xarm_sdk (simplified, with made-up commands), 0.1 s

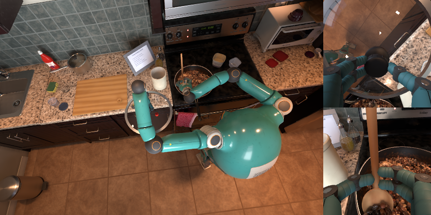R 535 167 133, 86 -24 -45, -26 -96 1, 4, tips 0 -13 130, 12 9 131, -12 9 131. L 377 501 243, -1 -1 -100, 93 37 -1, 33, tips 0 26 145, 12 -24 146, -12 -24 146. Base. Camera -84 507 1124, 43 -9 -90, -37 -93 -8
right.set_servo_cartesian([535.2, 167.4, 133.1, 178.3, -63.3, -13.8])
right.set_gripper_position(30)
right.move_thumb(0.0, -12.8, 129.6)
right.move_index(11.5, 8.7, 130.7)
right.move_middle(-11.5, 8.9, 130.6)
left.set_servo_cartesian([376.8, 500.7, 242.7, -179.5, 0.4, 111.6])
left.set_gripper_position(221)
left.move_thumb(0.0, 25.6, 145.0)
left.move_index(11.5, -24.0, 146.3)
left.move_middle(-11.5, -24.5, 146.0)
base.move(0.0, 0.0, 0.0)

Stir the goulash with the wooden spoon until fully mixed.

right.set_servo_cartesian([562.8, 138.3, 114.1, 178.3, -63.3, -15.3])
right.set_gripper_position(0)
right.move_thumb(0.0, 4.1, 118.2)
right.move_index(11.5, -5.7, 121.5)
right.move_middle(-11.5, -6.2, 120.3)
left.set_servo_cartesian([376.8, 499.0, 245.7, -179.5, 0.4, 111.6])
left.set_gripper_position(120)
left.move_thumb(0.0, -3.9, 132.8)
left.move_index(11.5, -0.4, 137.3)
left.move_middle(-11.5, 1.0, 135.4)
